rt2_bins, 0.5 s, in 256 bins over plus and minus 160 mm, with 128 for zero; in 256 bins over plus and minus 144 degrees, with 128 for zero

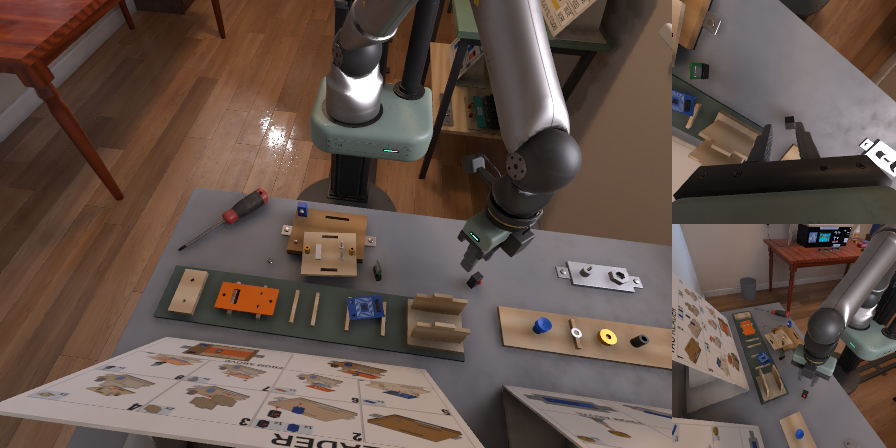R 525 260 840, 0 0 -100, -64 77 0, 32. Camera 874 52 1359, -59 -6 -80, -14 99 3

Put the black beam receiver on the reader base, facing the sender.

0 131 141 112 128 128 130 181
